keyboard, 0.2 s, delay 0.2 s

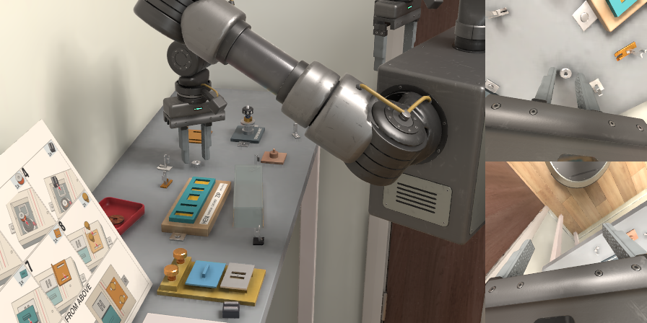R 301 511 1556, 0 100 0, -61 0 -79, 110. L -97 676 1453, 0 100 0, -92 0 -38, 31. Base. Camera 1562, 0 43 90, 100 1 0

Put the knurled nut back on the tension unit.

L> f1
